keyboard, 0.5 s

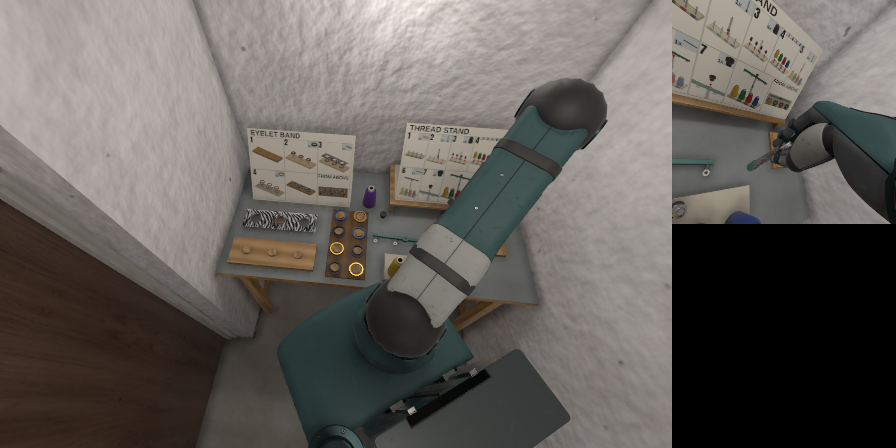R 440 819 510, 1 100 0, 67 -1 74, 3, tips 15 38 125, 22 57 126, 4 54 124. Base. Camera 1073, 0 86 52, 100 0 0

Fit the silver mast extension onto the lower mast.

> a80 r42 s34 q5 x3
